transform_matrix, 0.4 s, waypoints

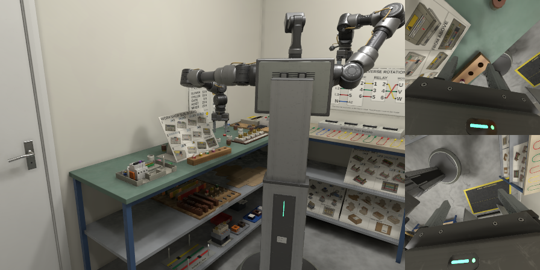R 418 -258 531, 0 0 -100, 90 -44 0, 110. L 353 463 138, 0 0 -100, 5 -100 0, 65. Base. Camera -1582 -56 635, 92 31 -25, 31 -95 -1
right matrix: 0.436 0.900 -0.002 0.418 0.900 -0.436 -0.001 -0.258 -0.002 -0.002 -1.000 0.531; gripper: 0.110
left matrix: 0.999 0.048 0.001 0.353 0.048 -0.999 0.000 0.463 0.001 0.000 -1.000 0.138; gripper: 0.065
base: 0.000 0.000 0.000

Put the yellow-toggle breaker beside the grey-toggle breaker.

right matrix: 0.436 0.900 -0.004 0.420 0.900 -0.436 0.000 -0.260 -0.002 -0.004 -1.000 0.531
left matrix: 0.999 0.041 0.000 0.353 0.041 -0.999 0.002 0.463 0.000 -0.002 -1.000 0.139
base: 0.121 -0.005 -0.085
